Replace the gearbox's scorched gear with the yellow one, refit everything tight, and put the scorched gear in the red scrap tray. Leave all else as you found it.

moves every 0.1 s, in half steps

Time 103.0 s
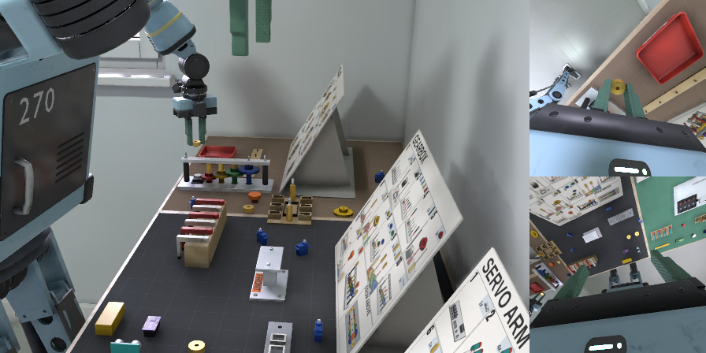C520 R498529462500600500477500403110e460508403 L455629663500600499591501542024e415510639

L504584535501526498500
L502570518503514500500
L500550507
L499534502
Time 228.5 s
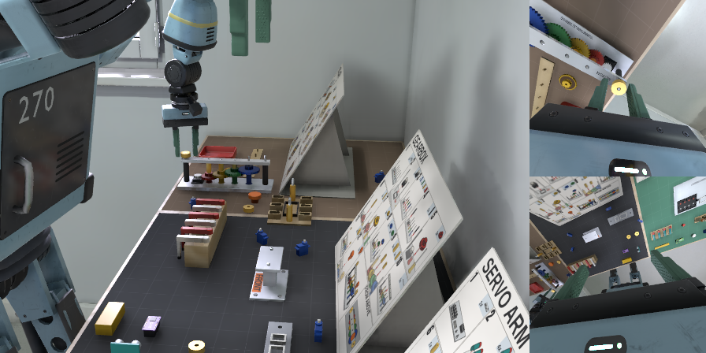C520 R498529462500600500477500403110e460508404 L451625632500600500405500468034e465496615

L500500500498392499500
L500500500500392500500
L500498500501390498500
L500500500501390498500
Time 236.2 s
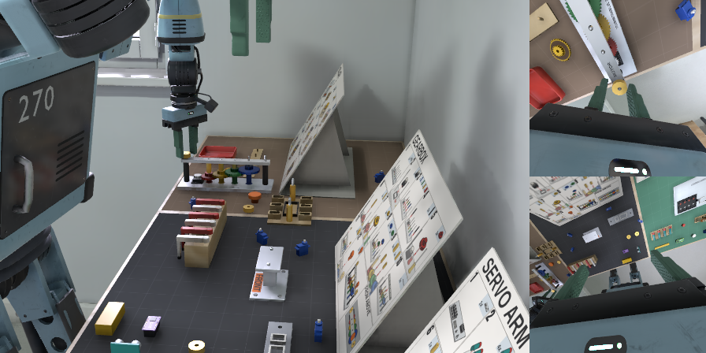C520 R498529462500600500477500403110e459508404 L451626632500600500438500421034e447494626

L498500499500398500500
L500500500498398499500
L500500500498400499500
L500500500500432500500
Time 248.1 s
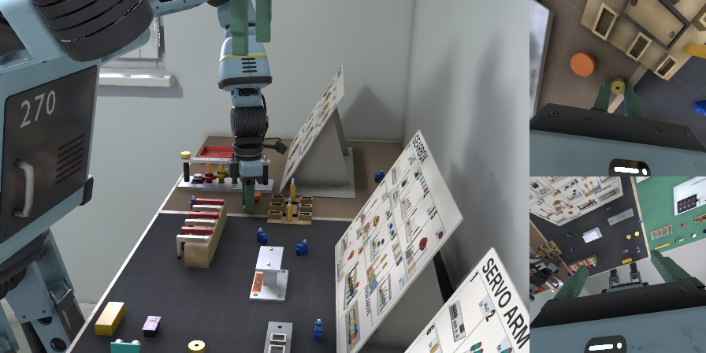C520 R498529462500600500477500403110e460508404 L492645589499600500522500402023e480516609

L500498500
L500490500
L500476500
L502454504500492500500
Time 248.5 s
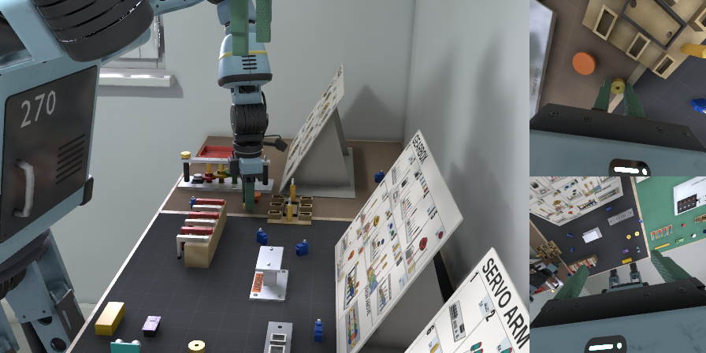C520 R498529462500600500477500403110e460508403 L492642589500600500522500402023e479514609

L504434515500480500500
L509426536500470500500
L515428555500464500500
L518436570500462500500
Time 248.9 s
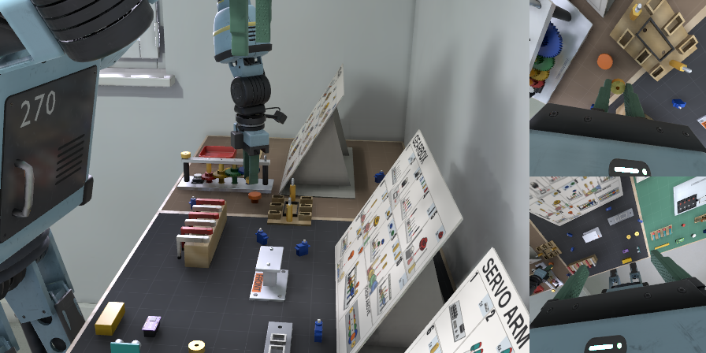C520 R498529462500600500477500403110e460508403 L494627596500600500541500409023e471500612

L518446577500462500500e432478547
L519458583499462502500e440494543
L524468586500462500500
L522478582502462501500
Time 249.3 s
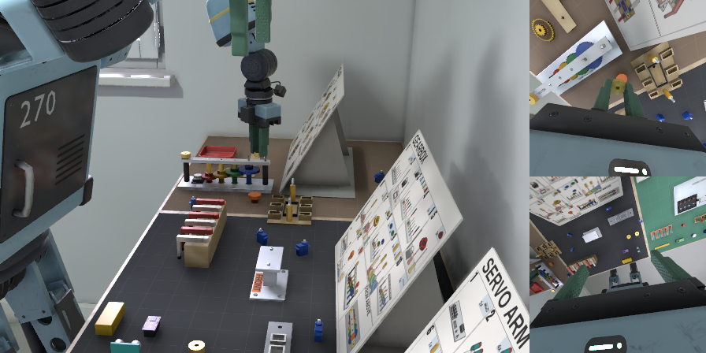C520 R498529462500600500477500403110e461509403 L499617614500600499566500424023e457498622

L521484574502464501500
L515490555500470500500
L508494533501476498500
L504496515503486500500
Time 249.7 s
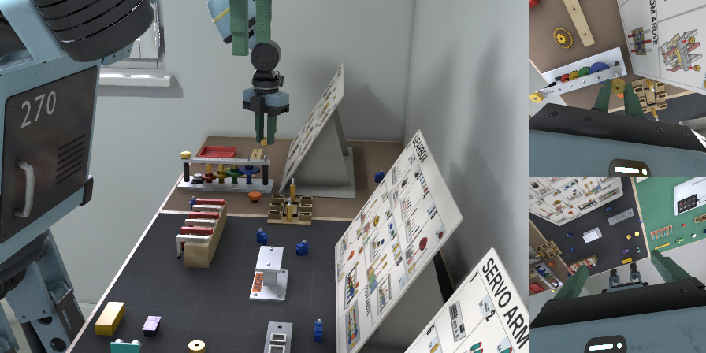C520 R498529462500600500477500403110e460509403 L502615626500600500581500442023e453500626

hold
L500500500500500500500
hold
hold
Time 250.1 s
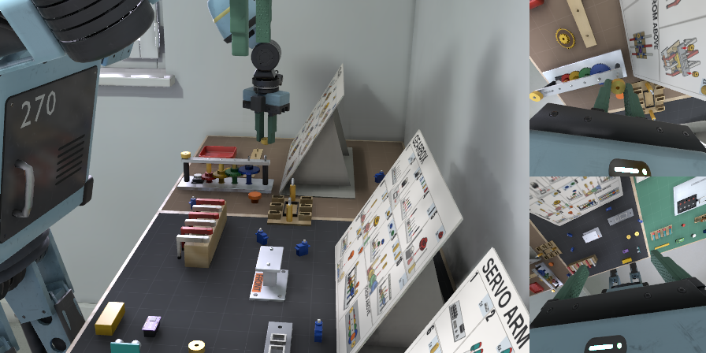C520 R498529462500600500477500403110e460509403 L502615627500600500582500443023e453500625

hold
hold
L500510500
L499522502
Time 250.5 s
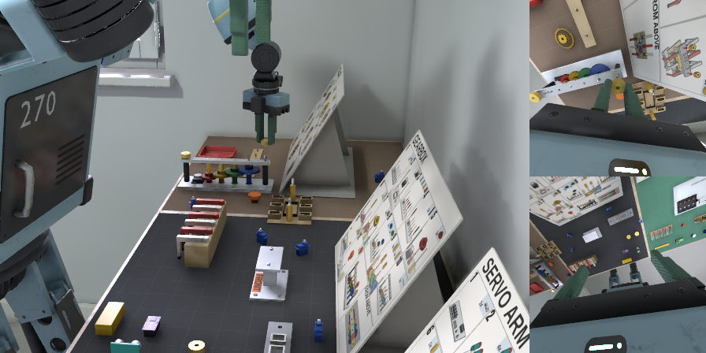C520 R498529462500600500477500403110e460508403 L502616627500600500582500443023e453501626

L499532502e510520503
L499534502e513524502
L499526502e509516501
L500516500
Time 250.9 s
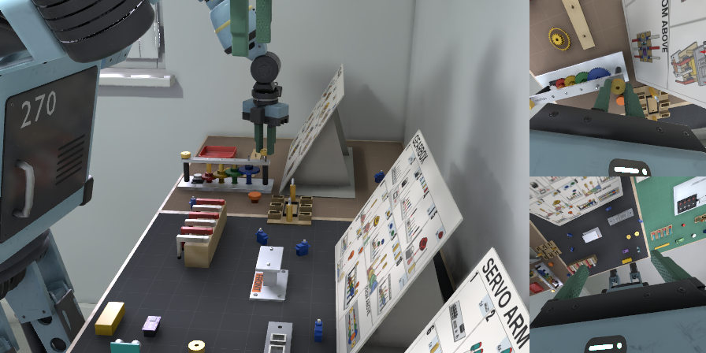C520 R498529462500600500477500403110e461509403 L502622627500600500582500443023e455505626

L500506500
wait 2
L500500500
hold
L500504500
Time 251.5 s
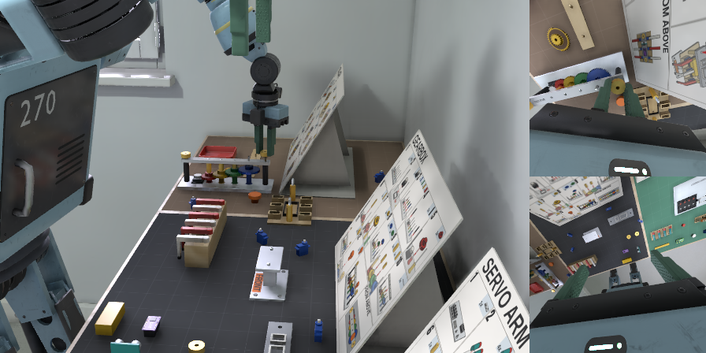C520 R498529462500600500477500403110e460508404 L502623627500600500582500443023e456506626

L500508500
L500510500
L500510500
hold
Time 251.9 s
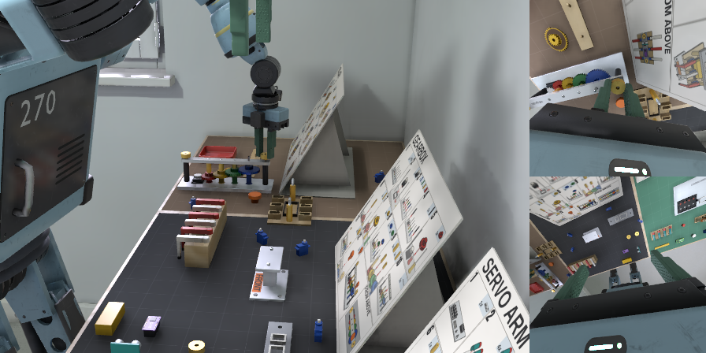C520 R498529462500600500477500403110e460508403 L502625627500600500582500443023e456508627

hold
L500502500
L500502500500508500500
L500504500500544500500
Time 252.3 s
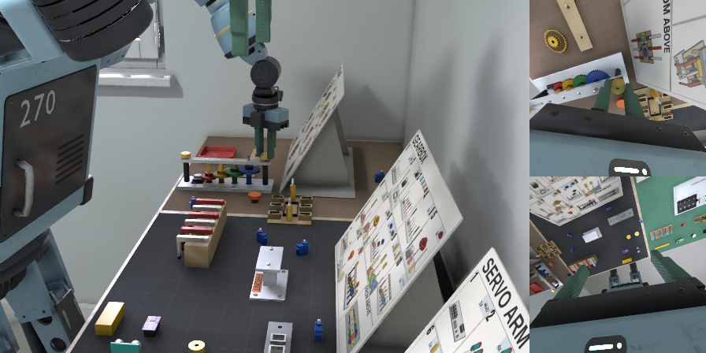C520 R498529462500600500477500403110e460508403 L502625627500600500578500438023e456508627

L499504502499584502500e481520516
L499504502499604502500
L500504500500606500500
L500504500499606502500e483518513
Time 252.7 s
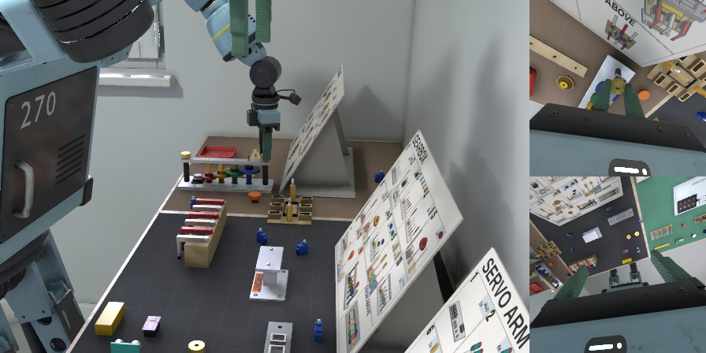C520 R498529462500600500477500403110e461509403 L502625627500600500515500401023e451512631

L500504500499608502500
L500504500499608502500
L500504500499608502500
L498502499499608502500e491510506
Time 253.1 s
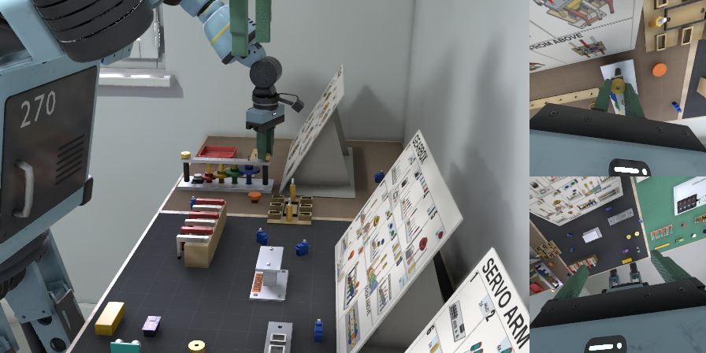C520 R498529462500600500477500403110e460509403 L502625628500600500439500421023e448515633

L498502499499608502500
L498502499499606502500
L498502499499606502500
L498502499499608502500e494514505
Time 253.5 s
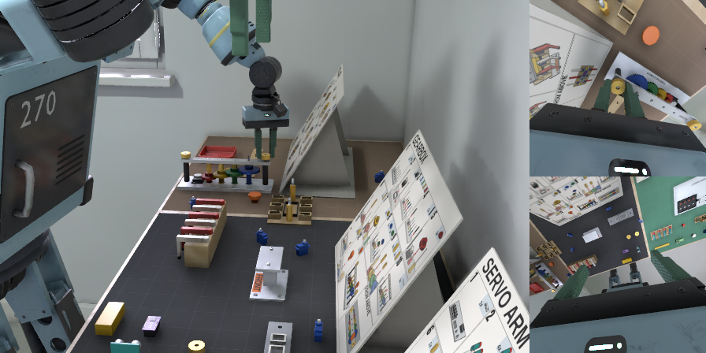C520 R498529462500600500477500403110e460509403 L502625628501600501401501490023e446517634

L498502499498606503500
L498502499498606503500
L497502498499606502500e499506502
L497502498499606502500
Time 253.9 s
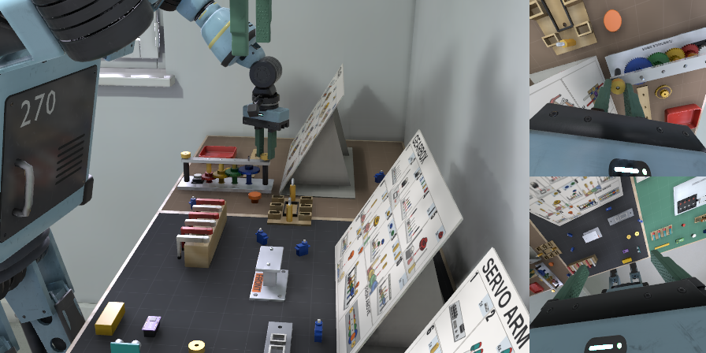C520 R498529462500600500477500403110e460508403 L503625628500600500424500565023e445519635

L497502498499606502500
L496502499499606502500
L496502499499600502500
L496502499500562503500
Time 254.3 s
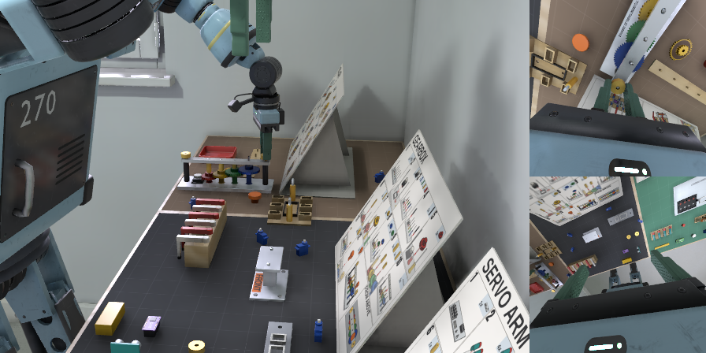C520 R498529462500600500477500403110e460508403 L503625628501600500487500599023e444520635

hold
hold
L496502499499500502500
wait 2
L496502499500498503515
